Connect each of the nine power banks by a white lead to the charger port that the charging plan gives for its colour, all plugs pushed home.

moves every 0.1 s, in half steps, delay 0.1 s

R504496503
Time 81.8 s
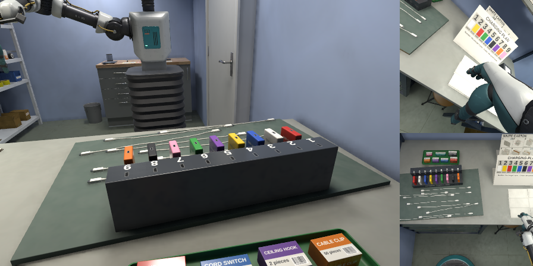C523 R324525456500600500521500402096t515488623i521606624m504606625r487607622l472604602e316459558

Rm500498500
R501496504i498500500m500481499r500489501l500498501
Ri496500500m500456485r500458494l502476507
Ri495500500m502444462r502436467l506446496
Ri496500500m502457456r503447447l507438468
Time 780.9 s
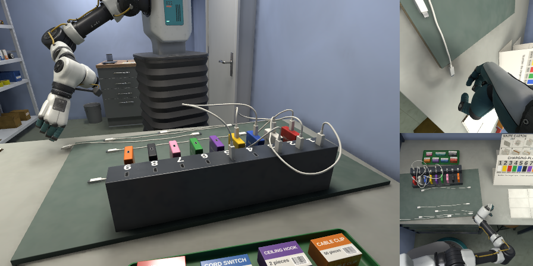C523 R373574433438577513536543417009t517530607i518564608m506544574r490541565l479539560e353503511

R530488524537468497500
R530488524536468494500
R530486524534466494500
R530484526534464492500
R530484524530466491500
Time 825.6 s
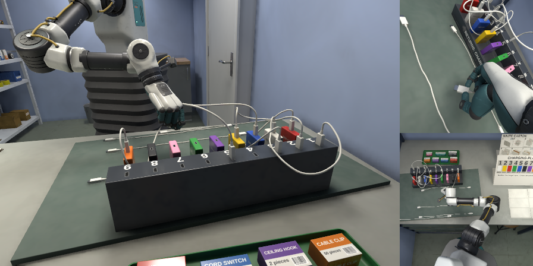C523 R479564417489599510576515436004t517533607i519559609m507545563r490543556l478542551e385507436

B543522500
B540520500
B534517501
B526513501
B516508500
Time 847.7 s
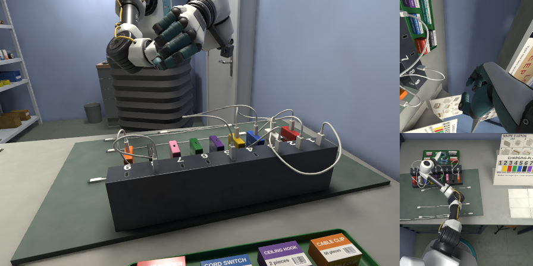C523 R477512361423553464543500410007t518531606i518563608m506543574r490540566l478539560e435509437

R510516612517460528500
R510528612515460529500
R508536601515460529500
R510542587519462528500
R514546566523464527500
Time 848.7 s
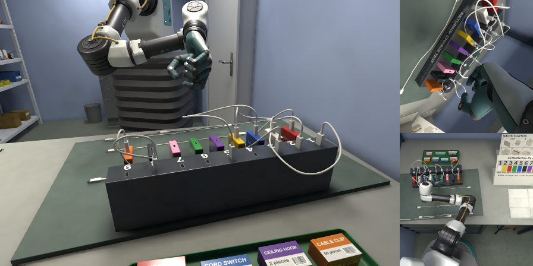C523 R484528396438547437577553464008t518530606i518563608m506543574r490540566l478539560e421510440

R527528529543472512500
R526526533543472510500
R528524538543470508500
R525520541544470506500
R521514543540472503500
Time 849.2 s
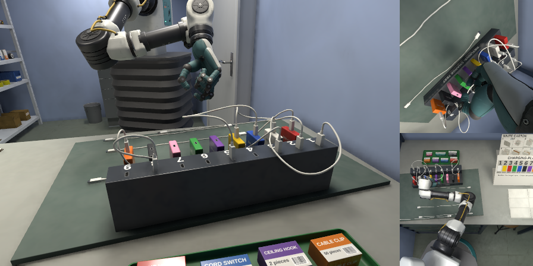C523 R491536403448564443575566506008t518530606i518563608m506543574r490540566l478539560e423505436

R517510542536476503500
R513506537528480501500
R511502529522486500500
R507498518512492500500
R504498509506496501500
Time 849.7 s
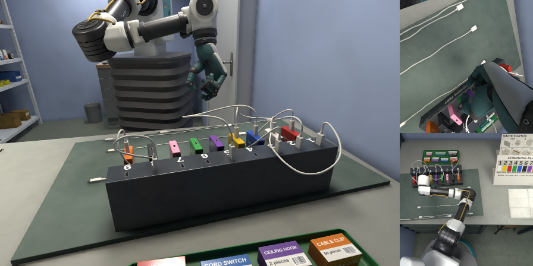C523 R494539412456577453570562536008t518530606i518563608m506543574r490540566l478539560e423500433

hold
hold
hold
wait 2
R504500501
hold
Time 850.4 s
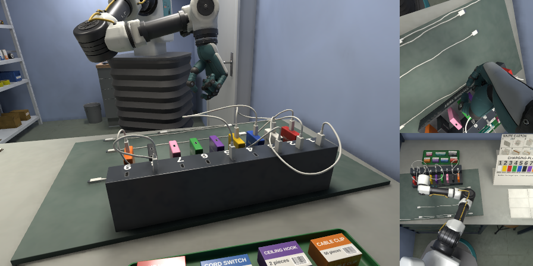C523 R495539412457577453569562538008t518530606i518563608m506543574r490540566l478539560e424502434

R504500501
hold
hold
hold
B499500500
B495499502
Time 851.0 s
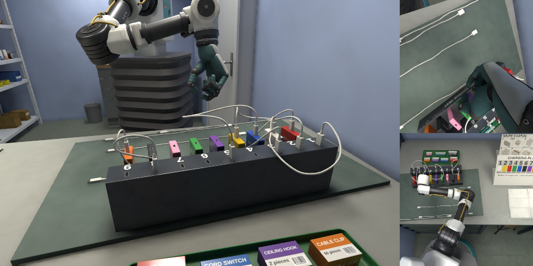C523 R495540412457577453569562538008t518530606i518563608m506543574r490540566l478539560e425503435

B489497505
B482495507
B476494509
B471493511
B467491513
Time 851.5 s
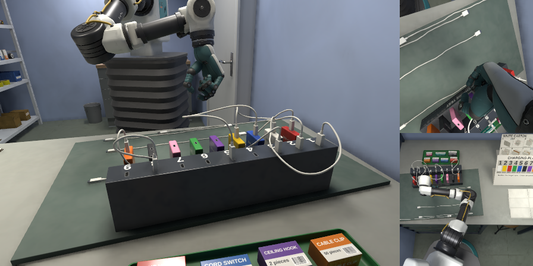C523 R490540414458577452568562539008t518530606i518563608m506543574r490540566l478539560e417502434

B462490516
B458489517
B454487519
B451486520
B447486522
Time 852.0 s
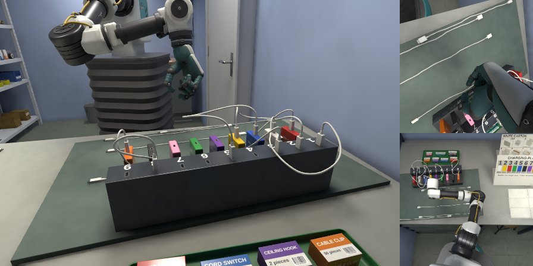C523 R475540417461577450565562544008t518530606i518563608m506543574r490540566l478539560e401503432

B444485522
R497496504 B442484523
B441484524
B440484524
B441484524
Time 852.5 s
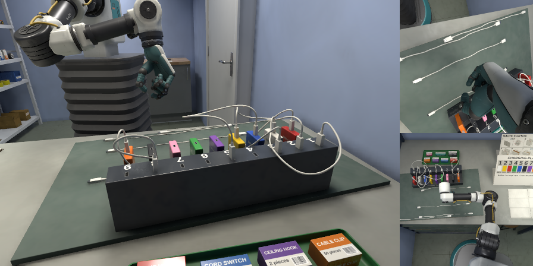C523 R454540419466577446561562549008t518530606i518563608m506543574r490540566l478539560e379503428

B441483524
B442484524
B443484523
B445485522
B448486521
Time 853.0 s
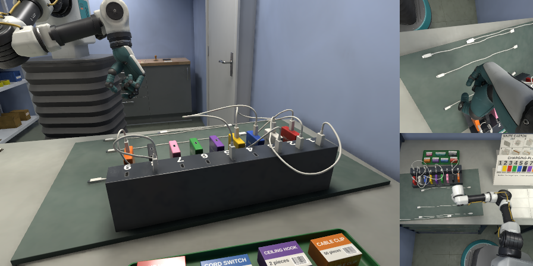C523 R433540420471577443557562555008t518530606i518563608m506543574r490540566l478539560e357503422

B451487520
B456488518
B460489516
B465491514
B469492513
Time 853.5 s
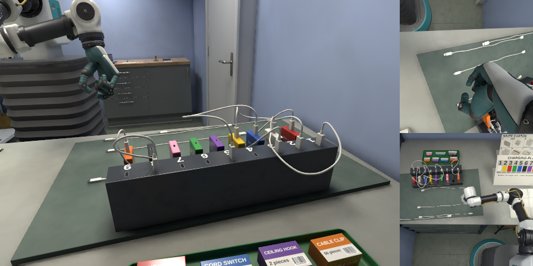C523 R416540419475577442553562558008t518530606i518563608m506543574r490540566l478539560e342503416

B474493511
B479494508
B485496506
B491498504
hold
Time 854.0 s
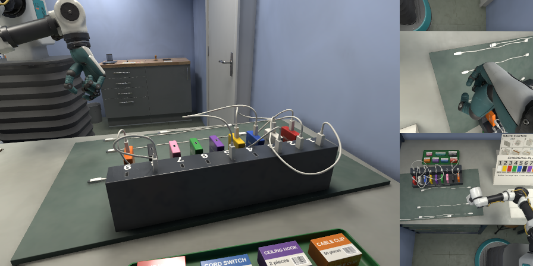C523 R408540418477577441551562560008t518530606i518563608m506543574r490540566l478539560e335503413

hold
hold
hold
hold
R498498502
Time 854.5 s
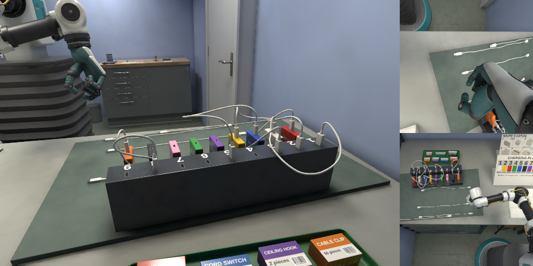C523 R409540418476577441551562560008t518530606i518563608m506543574r490540566l478539560e335503413

R501506506506492501500
R504518513511484504500
R507528520519478506500
R508536524524472504500
R509542526528468503500
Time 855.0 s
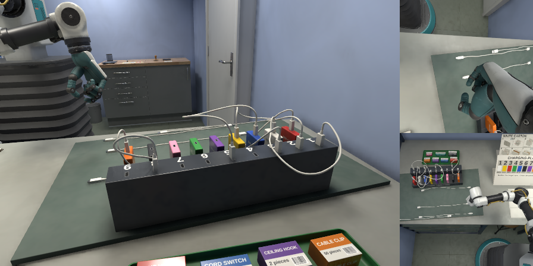C523 R410545421481582446541557571008t518530606i518563608m506543574r490540566l478539560e335505414

R511546529530466502500
R514548525532464502500
R514552521532464502500
R512558521534464502500
R512558523533464500500
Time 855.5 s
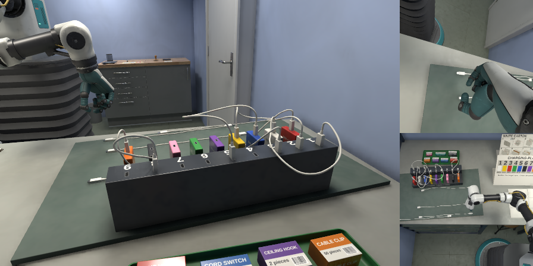C523 R413558427493594466515535593008t518530606i518563608m506543574r490540566l478539560e339513421

R511556529533464500500
R510556534533464500500
R507548538529468499500
R505536538525474499500
R504524533518480499500
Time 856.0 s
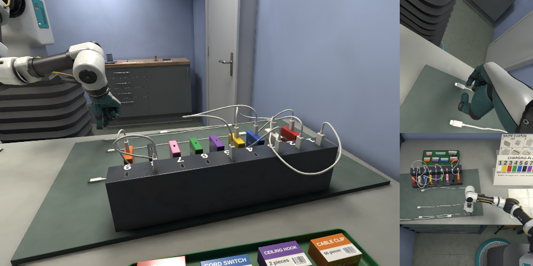C523 R416573435499600492487508599008t518530606i518563608m506543574r490540566l478539560e347521431

R501516525514486499500
R499506514506492499500
hold
hold
hold
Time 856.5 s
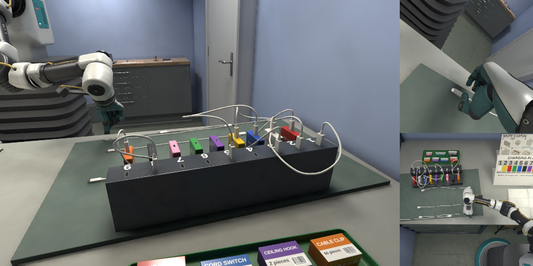C523 R417576440500600500478500598008t518530606i518563608m506543574r490540566l478539560e349523435

hold
hold
hold
R498496500
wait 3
R501514504500496500500
R503530505500494500500
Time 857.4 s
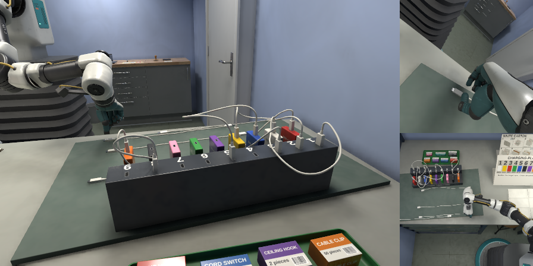C523 R417576439500600500478500598008t518530606i518563608m506543574r490540566l478539560e350523435

R503532505
R500522502500496500500
R500514502500498498500
R498512502
R498508502
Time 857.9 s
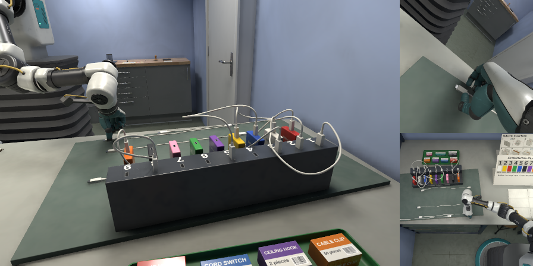C523 R418583440500600500475500597008t518530606i518563608m506543574r490540566l478539560e352525439

R498506502
hold
hold
hold
Rt500505500i501495500
hold
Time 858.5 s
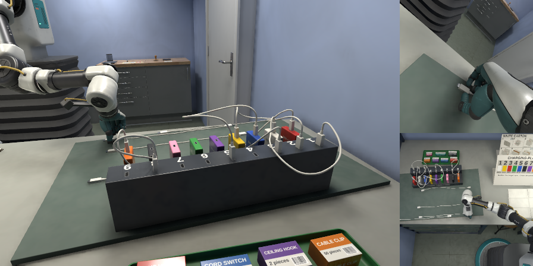C523 R418585440500600500475500597008t518530606i518563608m506543574r490540566l478539560e353525440

hold
Ri500495500
Rt500498499i500499499
Rt500501498i500496498m500500498r500500498l501500498
Rt501505497i501494496m500500497r500500497l501500497
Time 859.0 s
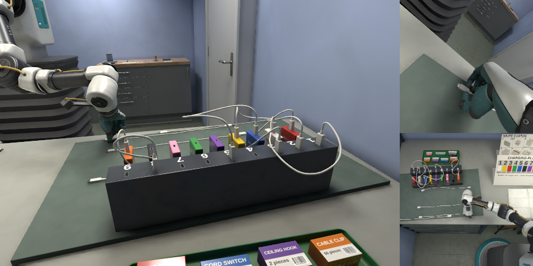C523 R418585440500600500475500597002t517533606i518558607m506543573r490540566l479539560e353525440

Rt501507497m500500497
Rt501507497i501493497m500500497r500500497l501500497
Rm500500497r500500497
Rt500507497m500500497l501500498
Rm500500497r500500497l500500498
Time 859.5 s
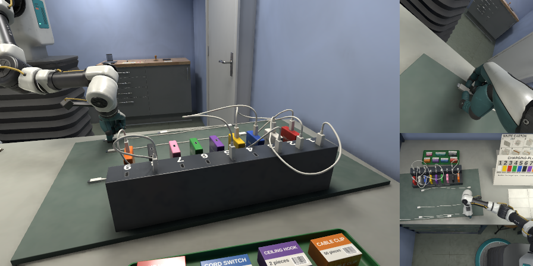C523 R418585440500600500475500597001t518534606i518557608m506543568r490540561l480539555e353525440

Rm500500497l500500498
hold
Rm500500497r500501497l500501498
hold
hold
R498490502i502492496m500501499r499501499l500501499
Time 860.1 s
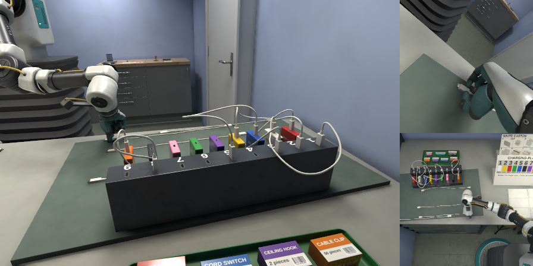C523 R418585440500600500475500597001t518534606i518557608m506543564r491541557l479540552e353525440

R498484502
R498480502
R500484502m500501499r500501499l500501499
R500488502
hold
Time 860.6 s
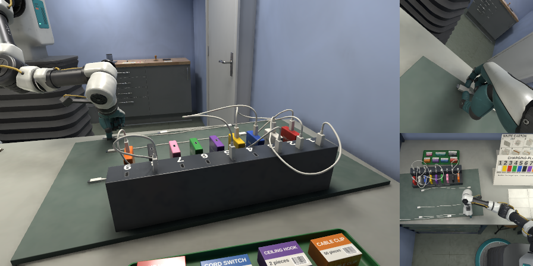C523 R418582440500600500475500597001t517534606i520557608m506545563r490542556l478541551e352524438

R498496502
hold
R496498501
R486496499
R472496495
R455498490500500498500
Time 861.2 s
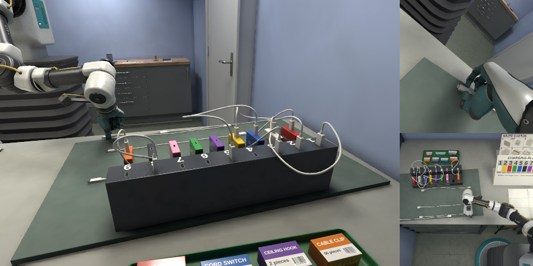C523 R415582439500600500475500597001t517534606i520557608m506545562r490542556l478542551e349524436

R445500488501500496500
R435498486501500496500
R434498486503500496500
R432498485503500496500
R434498486501500496500
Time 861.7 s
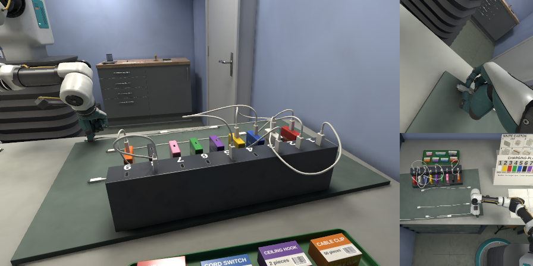C523 R400582435504600501475500597001t517534606i520557608m506545562r490542556l478542551e331517422

R434498486501500496500
R434498486503500496500
R443502487503500494500t502507497r500501500
R457506492501500494500
R476508496501500492500
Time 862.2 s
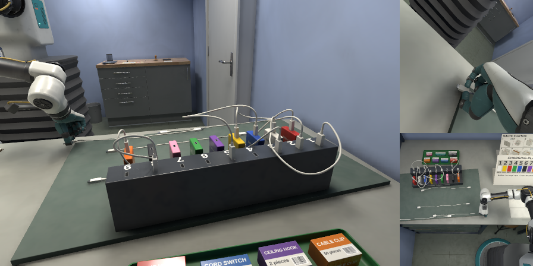C523 R385583432508600502475500597001t518534606i520557608m506545562r490543556l478542551e321498409

R490508498503500493500
R500506502
R500504502501500496500
hold
hold
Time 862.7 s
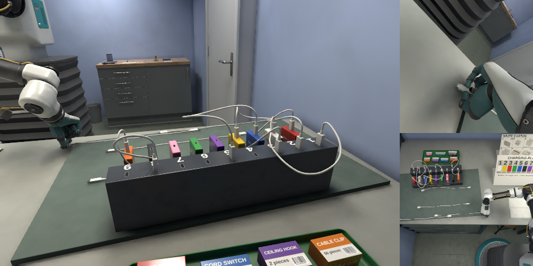C523 R384585432513599504475500597001t518534606i520557608m506545562r490543556l478542551e320496408

hold
hold
hold
R501498504
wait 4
Rt500505498i500494497
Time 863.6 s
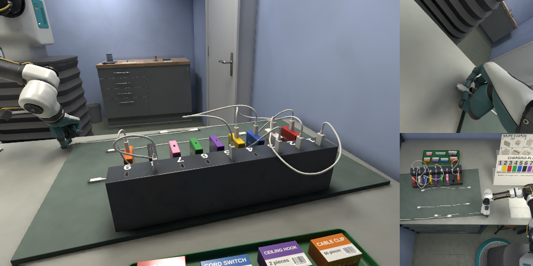C523 R384585432513599503475500597001t518534606i520557608m506545562r490543556l478542551e320496408

Rt500502499i500498499
Rt500499500i500501500
Rt500497500i500503500
Rt500495500i500505500
hold
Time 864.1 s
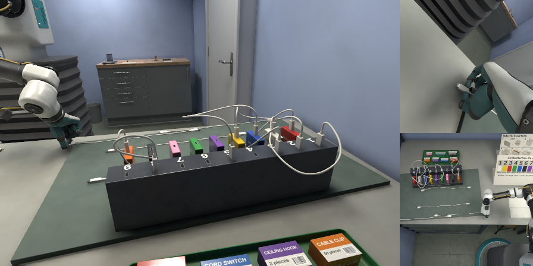C523 R384585432513599503475500597006t518531606i519560608m506545562r490543556l478542551e320496408

Rt500499500i500504500m500499504r500499502l500499501
Ri499502500m500498507r500498506l501498505
Rm500499509r500499505l500498504
Rt499500500m500500507r500499503l501498504
Rt499500500m500500505r500500502l500499504
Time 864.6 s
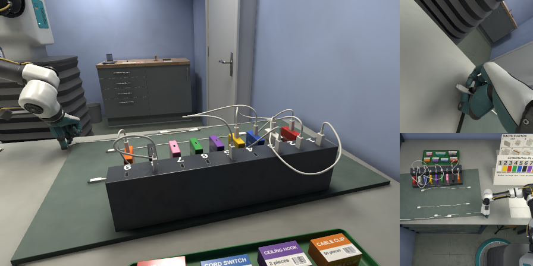C523 R384585432513599503475500597008t518530606i518563608m506543571r490541561l478540555e320496408

Rm500500503r500500502
Rr500500502
Rr500500502l501500502
R500498502499500504500r500500502
R500498502496502509500
R502498502495502515500r500499502
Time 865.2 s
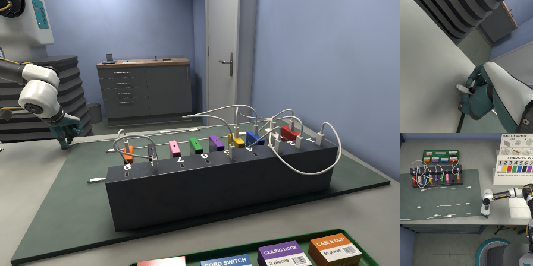C523 R384585432511599503475500597008t517530606i518563608m506543574r490541564l479539559e320498409

R502498502492502523500
R504498503491500527500
R504498503490500531500
R502500502491502529500
R502502502491502525500
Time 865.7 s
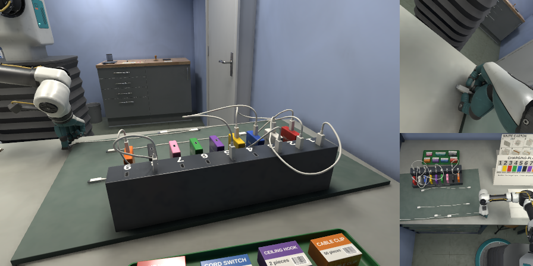C523 R384586432490599497476501597008t517530606i518563608m506543574r490540566l479539560e325513418

R502504502495500517500
R502506502497500507500
R500506502
hold
R500500502
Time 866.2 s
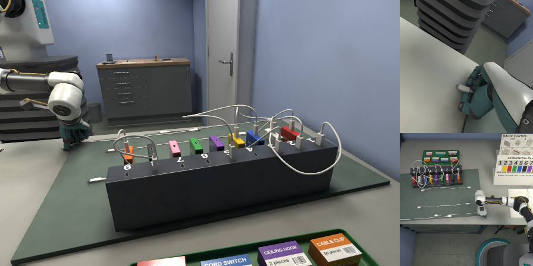C523 R384588432480598494476502597008t517530606i518563608m506543574r490540566l479539560e328519423

R500498502
hold
hold
hold
hold
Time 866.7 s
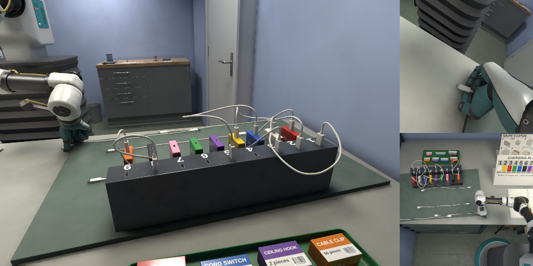C523 R384588432480598493476502597008t517530606i518563608m506543574r490540566l479539560e328519423

Rt500505500i500495500
hold
Ri500494500
Ri501494500
Rt500499499i500498498
Rt500503498i501495497m500500498r500500498l500501498
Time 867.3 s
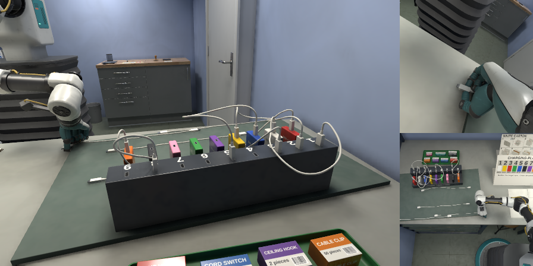C523 R384588432480598493476502597002t517534607i518558609m506543574r490540566l479539560e328519423

Rt501507496i502492495m500500497r500500497l500500497
Rt501508497m500500497
Rm500500497r500500497l501500497
Rm500500497r500500497
Rm500500497l501501498
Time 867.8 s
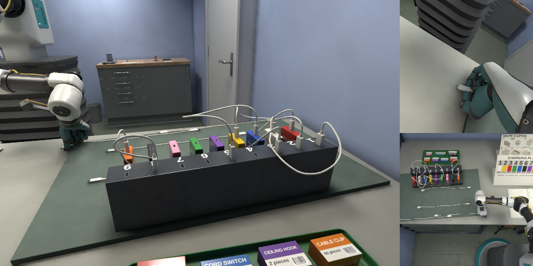C523 R384588431480598493476502597000t517535606i520556608m506543570r490540562l479539556e328519423

Ri500492496m500500497r500500497l500500498
hold
Rm500500497r500500497l500500498
hold
Rm500500497r499501498l500501498
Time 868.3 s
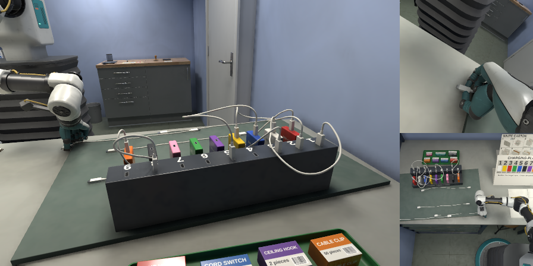C523 R384588432480598493476502597000t517535606i519556608m507543565r491540558l479540553e328519423

R500494502
R500488502
R500482502m500501499r500501499l500501499
R500480502
hold
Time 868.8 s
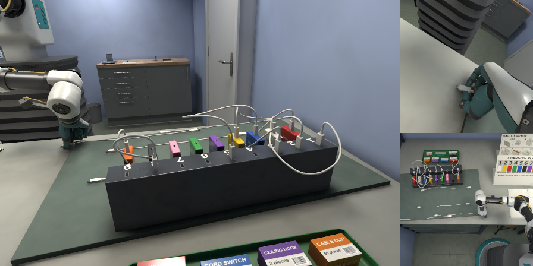C523 R384585432480598493476502597001t517535606i519556608m507544563r490541556l478541551e327517421

Rr500502499l500501500
R500496502
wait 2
Rt501513493i503487492m500500501r500500501
Rt502520487i504481486l501499501
Rt503522485i505479484
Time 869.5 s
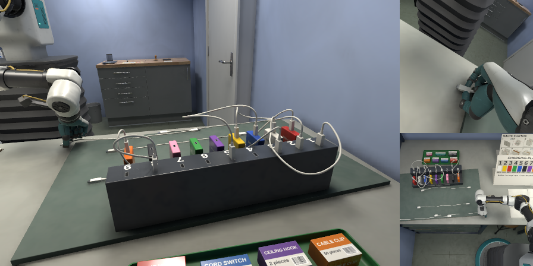C523 R384585432480598493476502597000t517535606i519556608m507544563r490543556l478542551e327516421

Rt504523486i505478484m500501500
Rt504521488m500501499r499500499l500501499
hold
Ri505478483
R500488500
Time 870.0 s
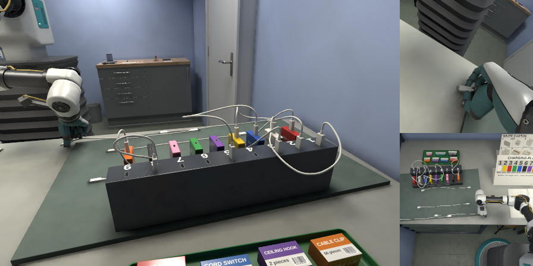C523 R384585432480598493476502597000t515537604i519556608m507545563r490543556l478542551e327516421

R498470500500502502500
R496460491501512506500
R492462478504526513500
R490466466505540517500
R493466462505546519500
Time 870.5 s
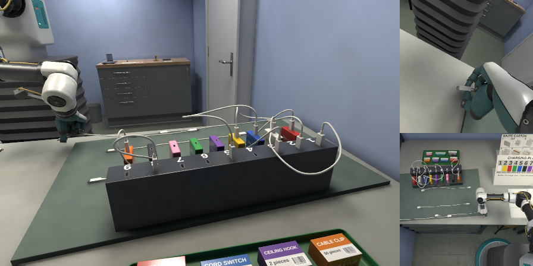C523 R382578429474597498488499599000t515537604i519556608m507545563r489543556l478542551e327507414

R497464461504548521500
R503460462505548519500
R507458463503546517500
R510460467504540513500
R511466474502532511500
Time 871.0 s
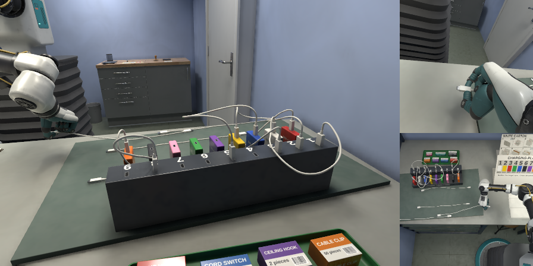C523 R382569419461591514529497596000t515537604i519556608m507545563r489543556l478542551e328493408

R510472481503526507500
R506480491501516504500
hold
R500494502
hold
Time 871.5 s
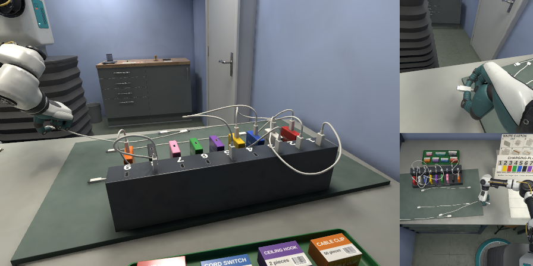C523 R384564416460589522544497590000t515537604i519556608m507545563r489543556l478542551e328489406

hold
hold
hold
R497496504t505520489i505478482
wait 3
B502500500
B506501498
